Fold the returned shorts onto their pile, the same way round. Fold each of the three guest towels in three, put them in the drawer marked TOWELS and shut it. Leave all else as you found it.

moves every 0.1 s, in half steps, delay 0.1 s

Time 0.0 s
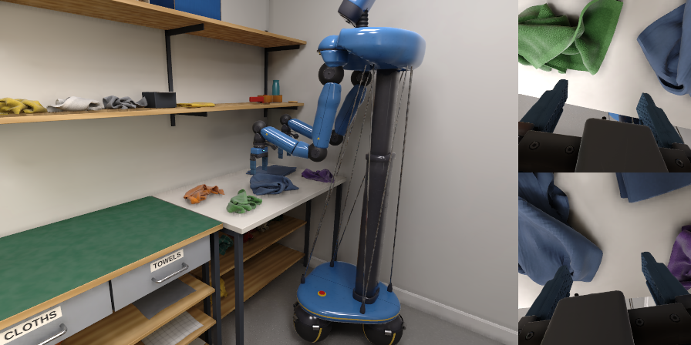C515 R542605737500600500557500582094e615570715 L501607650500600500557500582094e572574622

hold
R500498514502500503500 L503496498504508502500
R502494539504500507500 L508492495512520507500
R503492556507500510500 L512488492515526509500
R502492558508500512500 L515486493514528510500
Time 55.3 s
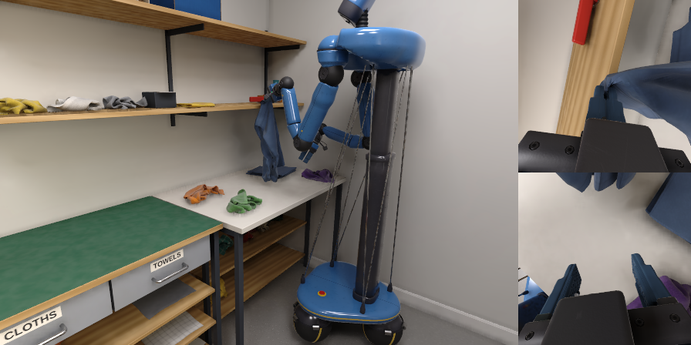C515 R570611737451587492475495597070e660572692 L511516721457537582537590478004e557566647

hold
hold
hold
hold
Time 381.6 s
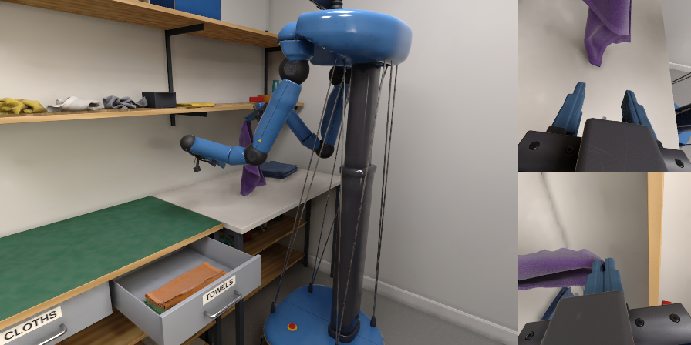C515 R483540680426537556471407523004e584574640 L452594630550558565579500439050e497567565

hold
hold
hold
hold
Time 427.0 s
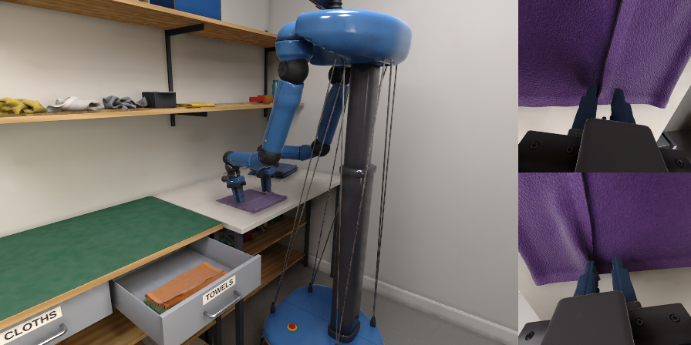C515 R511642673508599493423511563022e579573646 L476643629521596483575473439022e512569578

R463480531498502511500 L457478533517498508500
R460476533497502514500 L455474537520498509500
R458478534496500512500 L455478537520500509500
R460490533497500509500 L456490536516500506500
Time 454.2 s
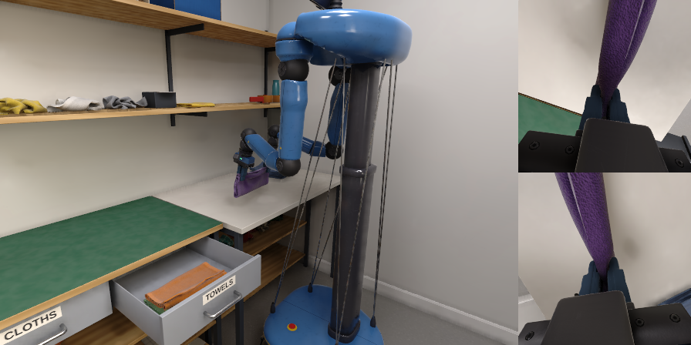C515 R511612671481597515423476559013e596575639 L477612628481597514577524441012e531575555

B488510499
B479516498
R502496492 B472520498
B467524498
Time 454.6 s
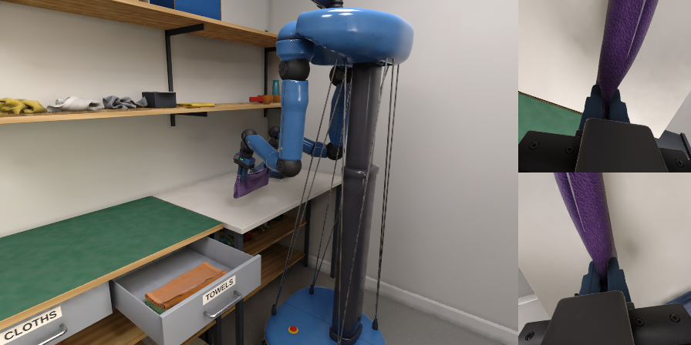C515 R512612666482597514423477559013e597575633 L479612624481597514577523441012e532575549

B463528498
B461530497
B460530497
B461529497
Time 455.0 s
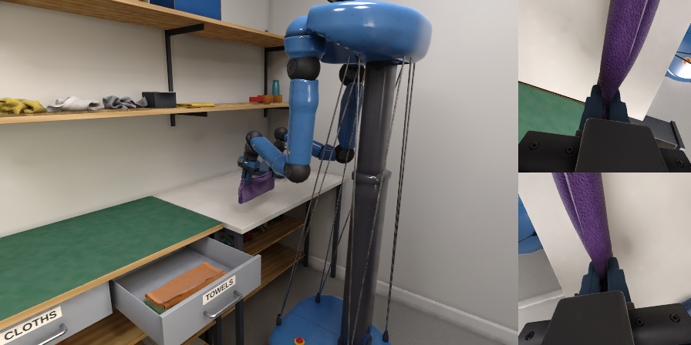C515 R519612646481597515423476559013e603575613 L485612604481597515577524440012e538575530

B463528497
B467525497
B472521498
B478516499
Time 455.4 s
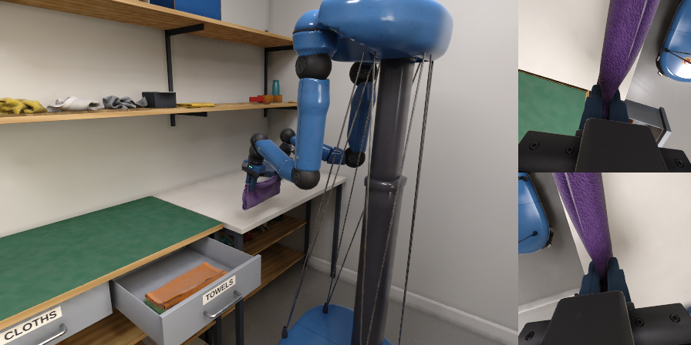C515 R525612626482597516424476560013e609575593 L491611584481597515576524440012e543575510

B485511499
B493506499
L499502506 B498503500
B500505500
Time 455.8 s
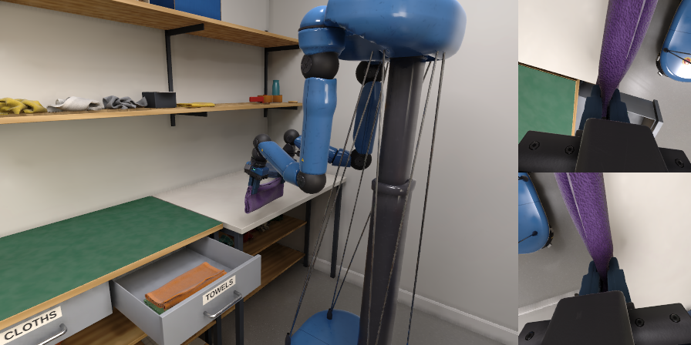C515 R528612617482597516424476560013e612575584 L494611575481597515576524439012e545575502

B500512500
B499519500
B497525500
B497530500
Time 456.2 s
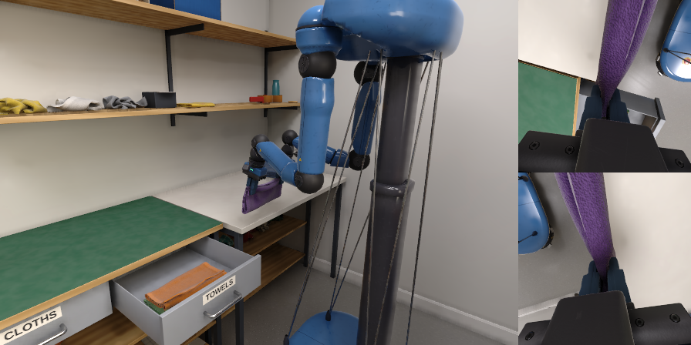C515 R525612615481597515424476560013e609575581 L491612574481597514576524439012e542575498

B497534500
B497538500
B497543500
B497547499
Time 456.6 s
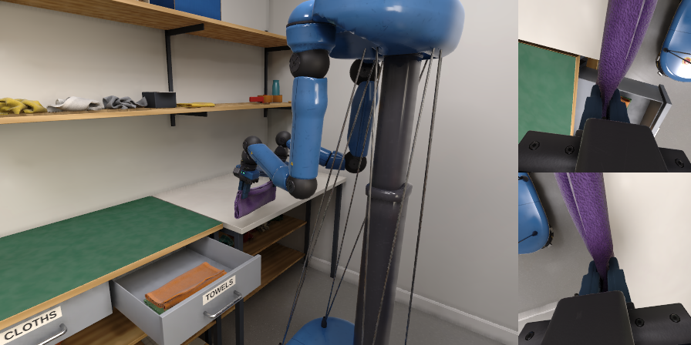C515 R516612602482597516424476560013e601575568 L482612560481597515576524439012e534575485

B497549499
B497552500
B496554500
B496556500
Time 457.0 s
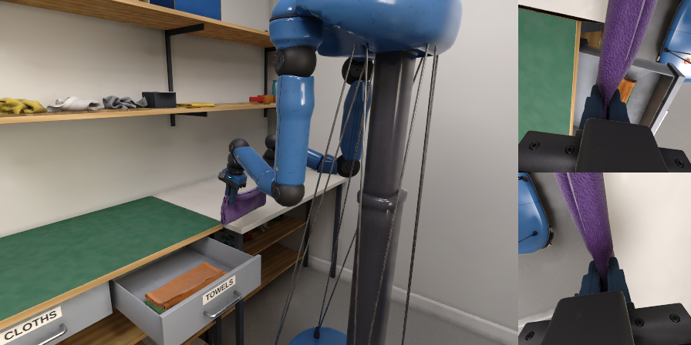C515 R504612584482597515424476560013e588575550 L470612542481597515576524439012e521575468

B496556500
B496556500
B496556500
B496555500
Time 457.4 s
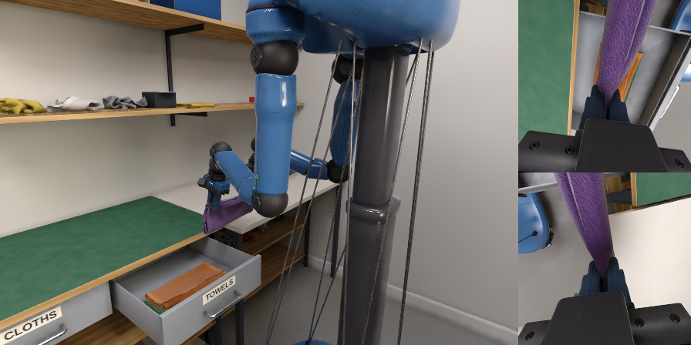C515 R490612563482597515424476560013e574575530 L456612521481597515576524439012e507575447

B496553500
B497551500
B497548500
B497544499
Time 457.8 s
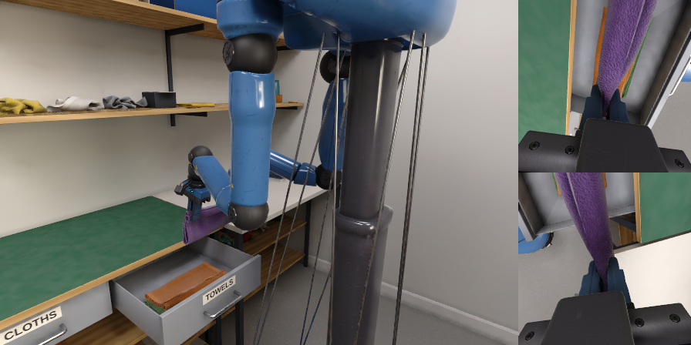C515 R476612543482597516424476560013e560575510 L442612501482597515576524439012e494575427

B497540499
B498536500
B498531500
B498526500
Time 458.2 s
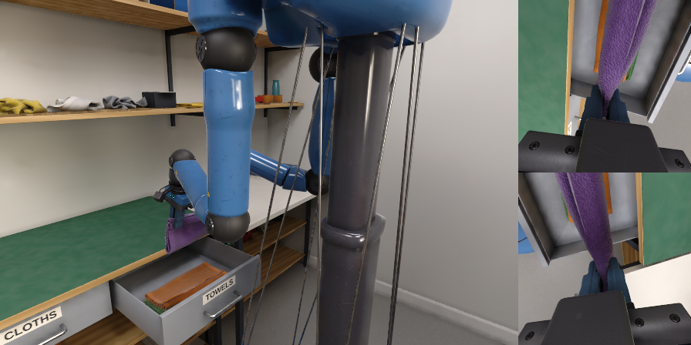C515 R465612528482597516424476561013e550575495 L431612486482597515576524439012e483575412

B498520500
B499515500
B500509500
hold
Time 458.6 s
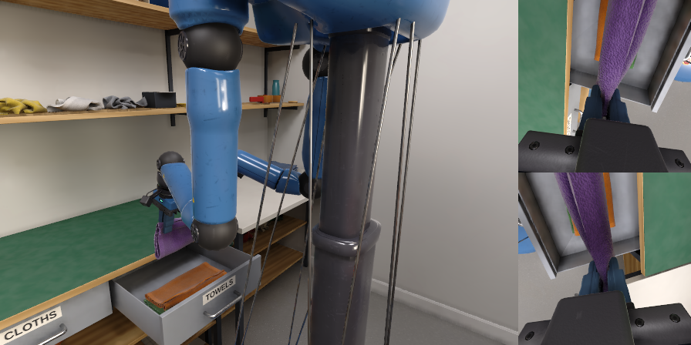C515 R460612520482597516424476561013e544575487 L426612478482597515576524439012e478575404

hold
hold
hold
hold
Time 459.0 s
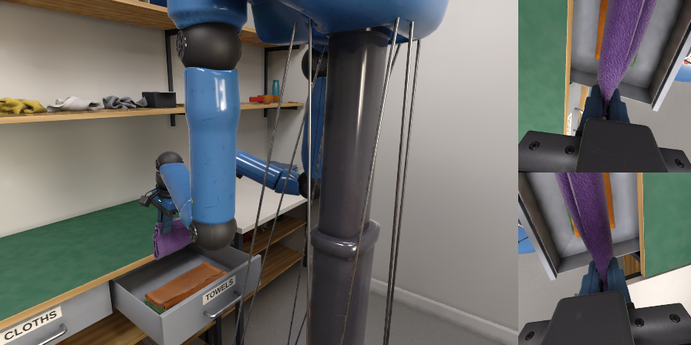C515 R460612520482597515424476561013e544575486 L426612478481597515576524439012e477575404

hold
hold
hold
hold
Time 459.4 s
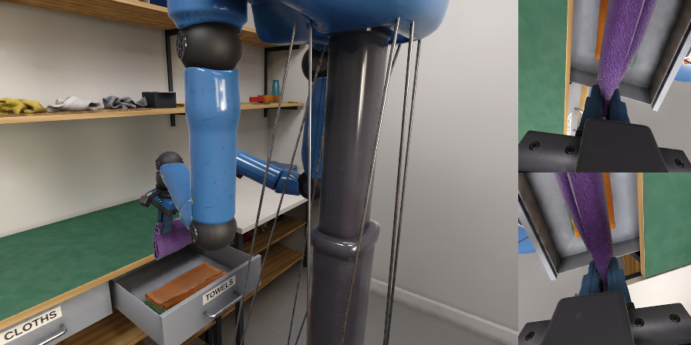C515 R460612520482597516424476561013e544575486 L425612478482597515576524439012e477575404

hold
R482522512502500503500 L482522512502500503500
R461544525503500505500 L463546524503500505500
R455552529504500507500 L456554528506500506500
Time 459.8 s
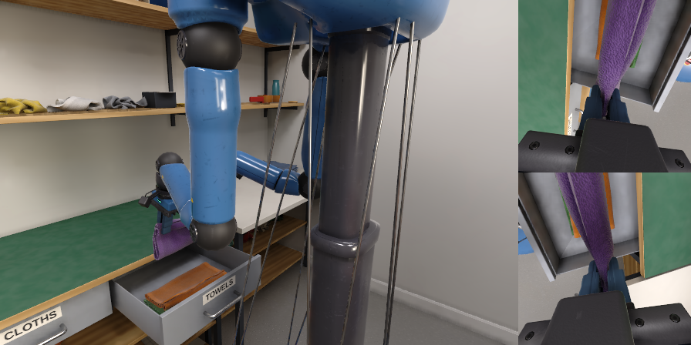C515 R458614521481597516424475560013e543575486 L424614479481597515575525439012e477575404

R455552529504500507500 L457552530506498506500
R463548527504500507500 L464548526504498507500
R472544523504498507500 L474544522504500507500
R477544520506498506500 L477544520506500506500
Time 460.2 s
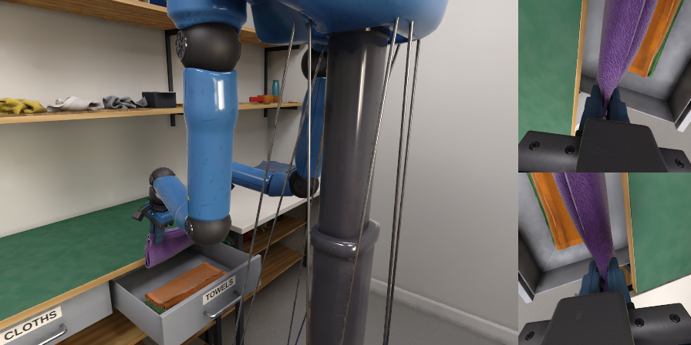C515 R448625527477596518425471560013e537574489 L415626485477596518575529440012e474574409

R477544520506500506500 L477544520506500506500
R475544521504500507500 L475544521506500506500
R475544521504500507500 L475544521503500505500
R483542514 L483542514502500503500
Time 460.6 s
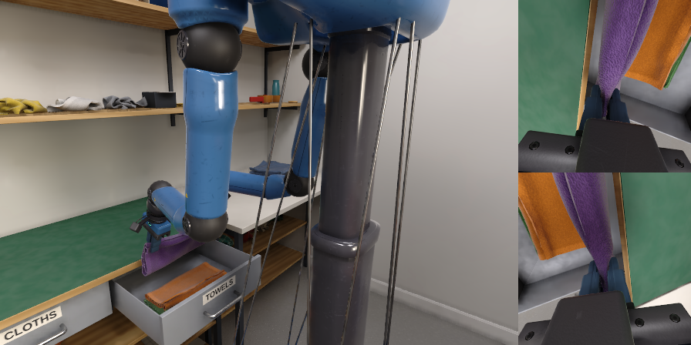C515 R443636532474594521426466559013e533574491 L410636490473594522573534442012e471574412

R493538507 L491536508502500503500
R496534505502500503500 L495534503
R496532505 L497534502
R495534503 L495534503501500502500
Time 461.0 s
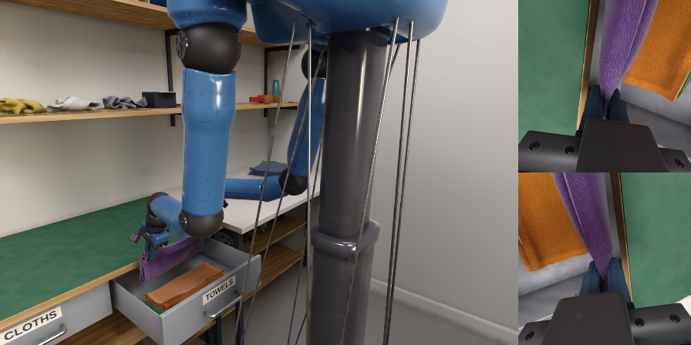C515 R440645534472593523427464558013e530573492 L407645492472593523573536442012e469573415

R497534502501500502500 L498534504
R507534496 L507534496
R519532485499500498500 L519532485
R525530479 L526530478499500498500
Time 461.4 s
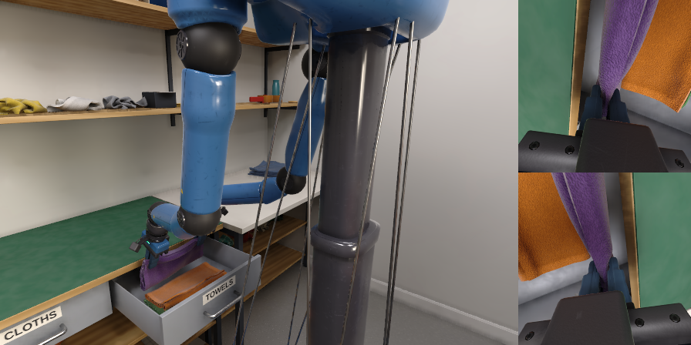C515 R440653534471593523427463558013e528573493 L407653493471593523573537442012e467573417

R526530478499500498500 L526530478
R526530478499500498500 L525530479499500498500
R525530479499500498500 L525530479498500497500
R522528483499500498500 L522528483
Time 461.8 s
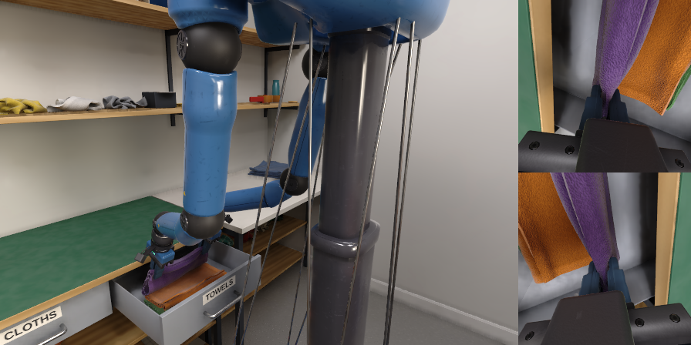C515 R446660530473594522427465559013e531573491 L412660488472594522573535442012e470573414

R521524484498500497500 L522524483498500497500
R522522483 L521522481
R522520483496500498500 L522520483499500498500
R521520481 L522520483498500497500
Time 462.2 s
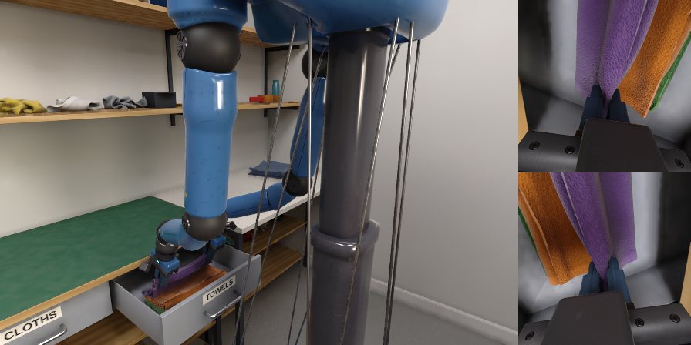C515 R451666526475594521426467559013e533574490 L417666484474595520574533441012e471574412

R521520481498500497500 L521522481498500497500
R522522483 L521522481498500497500
R521520484498500497500 L521520484
R513512491 L513512491499500498500
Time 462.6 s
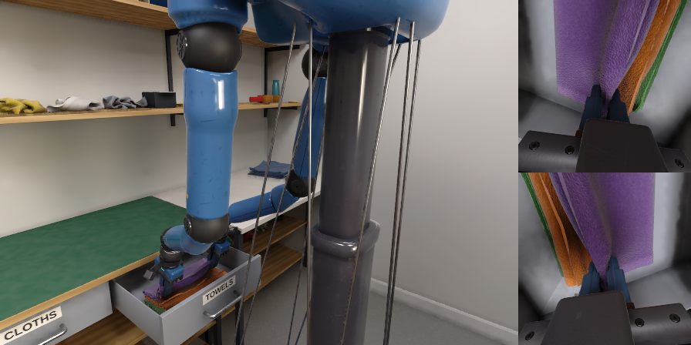C515 R455670522477595519426470560013e535574489 L422671480477595519574530440012e473574411

R505504497
hold
hold
hold
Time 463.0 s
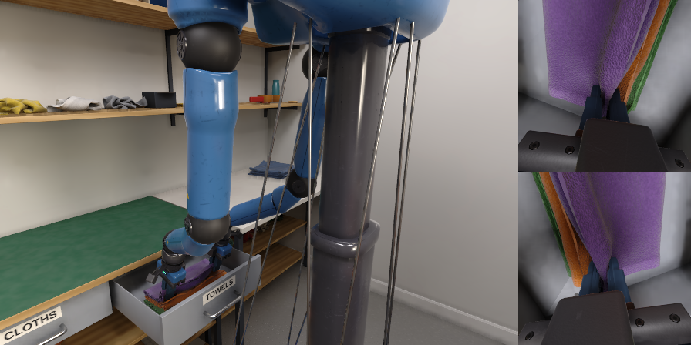C515 R457672521477596518425471560013e535574489 L424672479477596519575529440011e473574410

hold
L499498503
R501498502
hold
hold
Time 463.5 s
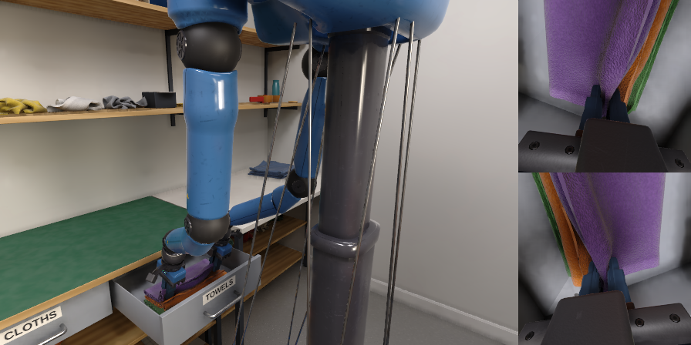C515 R457672521477596518425471560013e535574489 L424672479477596518575529440011e473574410

hold
R500500500
R502500499499500498511 L502498499499500498512
R503496498497500495500 L503496498497500495500
R505494497491500489529 L505494497491500489530
R507490496484500482500 L507490496484500482500
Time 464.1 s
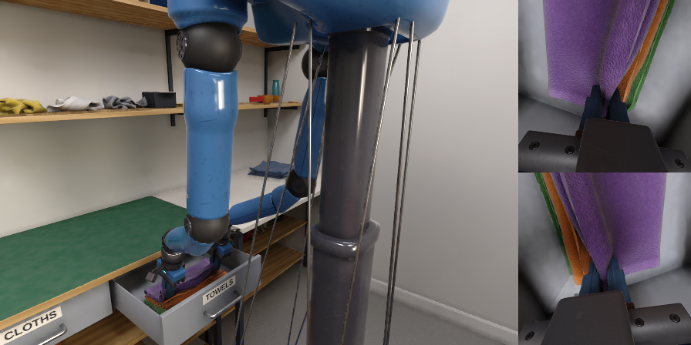C515 R458671521480597517425474560013e535574489 L424671479480597517575526440011e473574411

R507492496486500483500 L505492497486500483500
R502496499493500490500 L502496499493500490500
hold
hold
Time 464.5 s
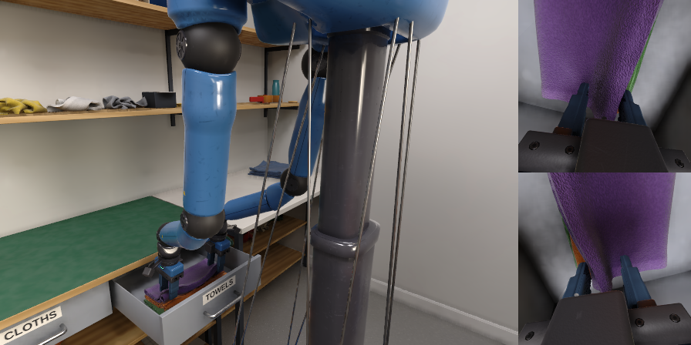C515 R459670520490599509423486562042e531573491 L425670479490599509577514438041e470573415

hold
hold
hold
R501500497493500493500 L502500499494500494500
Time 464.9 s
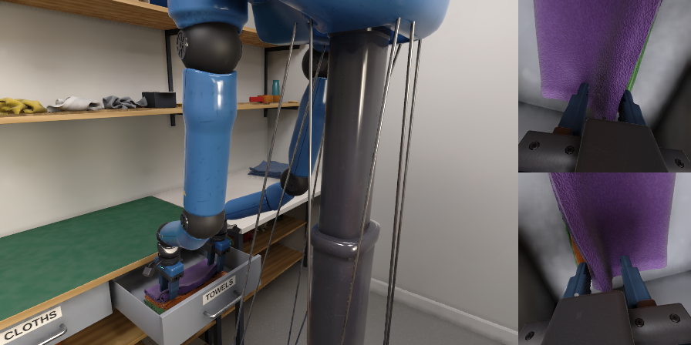C515 R459670520490599509423486562042e531573491 L425670478490599509577514438041e470573415

R502500496489500486500 L505500497489500486500
R503500498486500483500 L503502498486500483500
R505500497486500483500 L505502497485500481500
R510500493487500484500 L507498493486500483500
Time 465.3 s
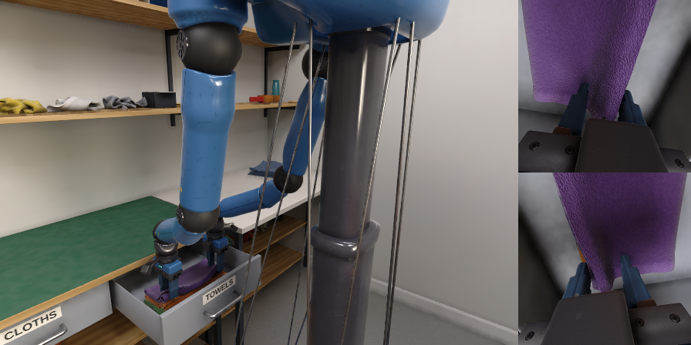C515 R459670520500600500422500563042e525572494 L426671478500600500578501437041e466572420

R512498490487500484500 L512496490489500486500
R514496489489500486500 L516496487489500486500
R514494489490500488500 L514496489489500486500
R516496487492500491500 L514496489492500491500
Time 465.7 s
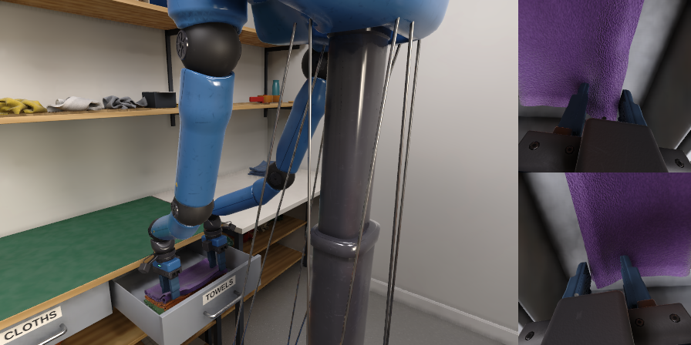C515 R462670517511599491423514562042e519570497 L428670476511599491577486438042e462570425

R514498489496500493500 L516498487495500496500
R516500487497500495500 L516500487498500497500
R516500487 L514500489498500497500
R511502491499500498500 L511502491
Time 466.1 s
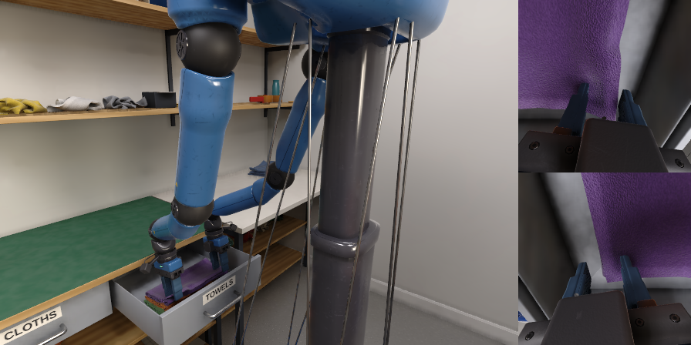C515 R465670515516598488424520561042e519570497 L432670473515598488577480439042e462570425

R507506496 L508506495499500498500
R503508498 L505510497
R505510497 L503510498
R504510495 L504508495
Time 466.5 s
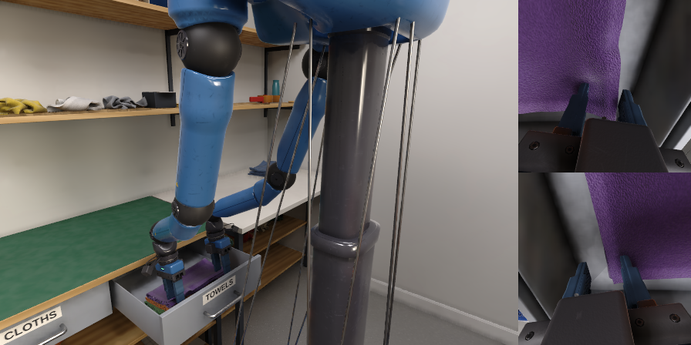C515 R467671514516598487424521561042e520570496 L433671472516598487576479439042e462570425

R505508497 L506506494
R503502498 L505504497
R502498499 L502500499
R500488500501500502500 L498488501501500502500
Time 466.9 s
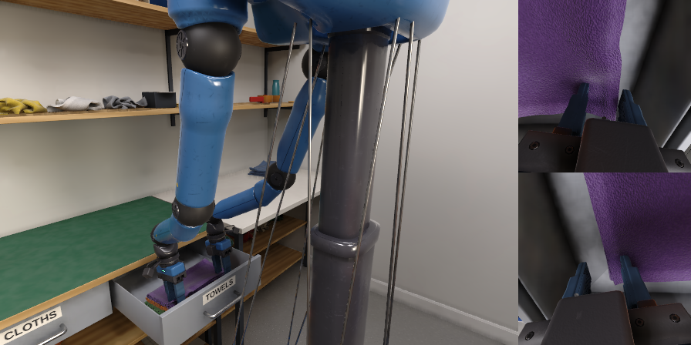C515 R468672513516598487424521561042e519570496 L434672471516598487576479439042e462570425

R498478501502500503500 L498478501503500505500
R498472501503500505500 L500472500503500505500
R500470500503500505500 L500472500503500505500
R500470500503500505500 L498472501505500504500
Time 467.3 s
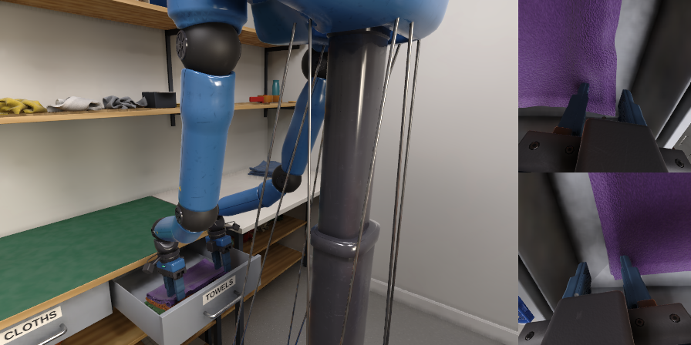C515 R467668513514598489423517562042e524572494 L434667472513599489577483438041e465572420

R498472501506500506500 L497472502505500504500
R493470507509500511500 L492468505507500510500
R488466510511500514500 L489464509513500516500
R487462509514500517500 L488464510514500517500
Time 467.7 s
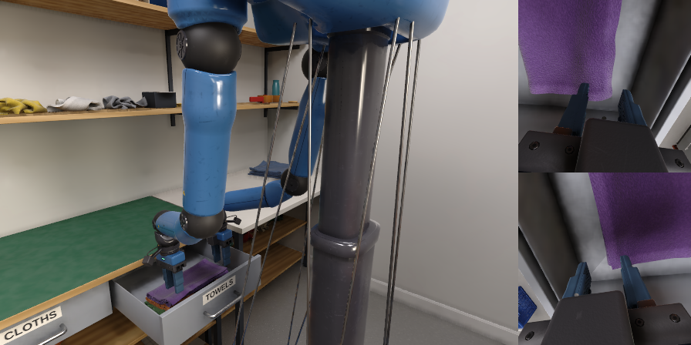C515 R466661514507600495422509562042e531573491 L432661473507600494578491438041e469573415

R488464508514498517500 L489466509513500516500
R494478506 L494478506509500511500
R498494504502500503500 L497492502
hold
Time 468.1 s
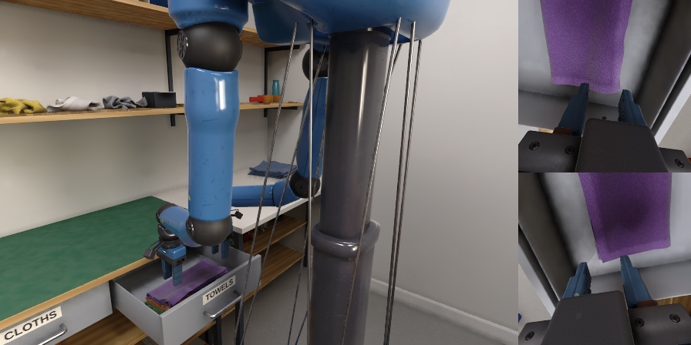C515 R464654516497600502422497562042e538574488 L431655474497600503578504438041e474574408

hold
hold
hold
R502486489499500506490 L500478493
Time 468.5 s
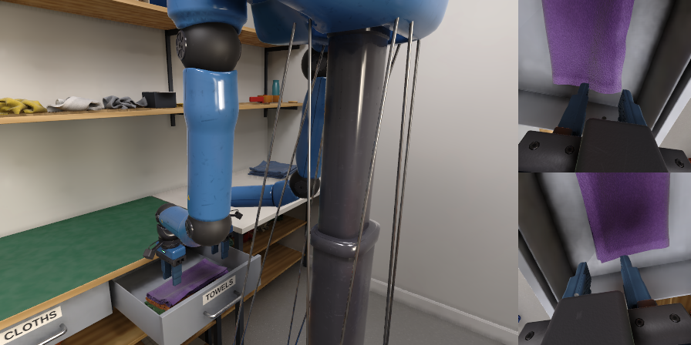C515 R464655516497600502422496562042e538574488 L430655474497600502578504438041e474574408

R504474481499498510500 L499454487
R506470480499498513500 L497446485
R506470480499498513500 L499448484
R507470478499498513500 L497448485
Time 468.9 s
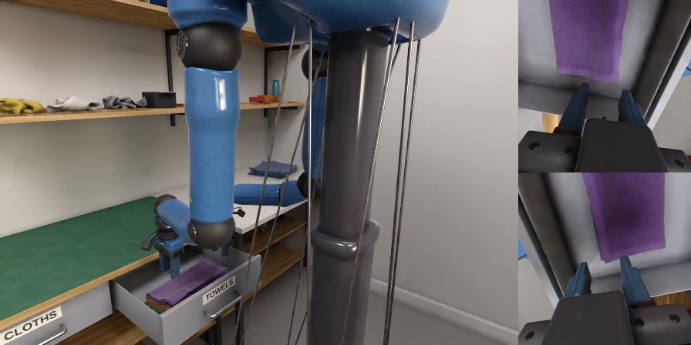C515 R465649512489599501422491561034e544575486 L430645472497600503578504438041e476575405

R508470476497498514500 L497448485
R515474469498498516500 L495448482502500503500
R523476459498498516500 L495448477504500507500
R529478453498498516500 L496448476505500508500
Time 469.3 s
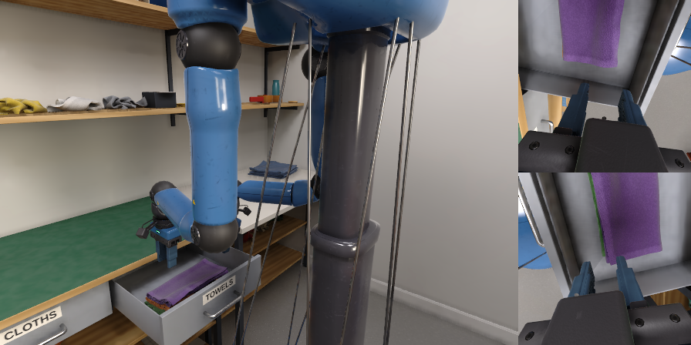C515 R468643506479598500422483560032e554574483 L429634468495600504578506438041e478575401

R529478453498498516500 L495448477505500508500
R529478453498498516500 L495448477505500508500
R527478454497498514500 L495450477507500507500
R531486452498498511500 L494452480507500507500
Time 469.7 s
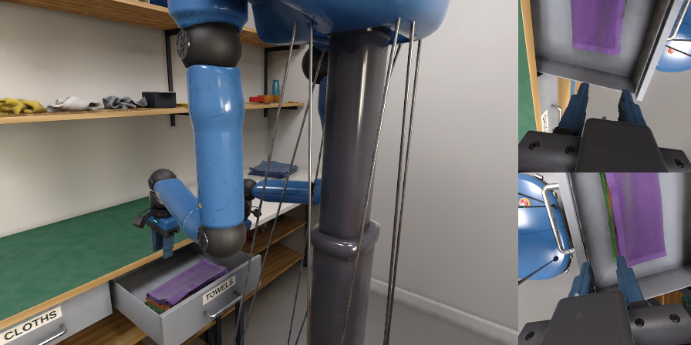C515 R474638495467595498424475559032e569572480 L428622463489599509577514438041e483575396

R532492450499498510500 L494456480504500507500
R535496451499498510500 L495456482504500507500
R537496450499500510500 L495456482504500507500
R536494448498500508500 L492456481505500508500
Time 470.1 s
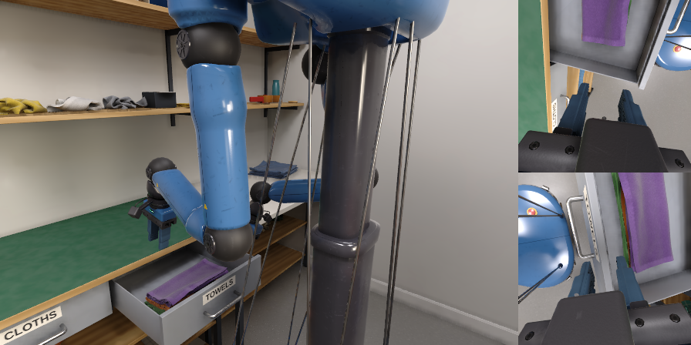C515 R482636484460592498425469559032e582567484 L427612458484598513576521439041e487574392

R532494453497498509500 L494460483504500507500
R520498473 L496476491502500503500
L499492498
hold
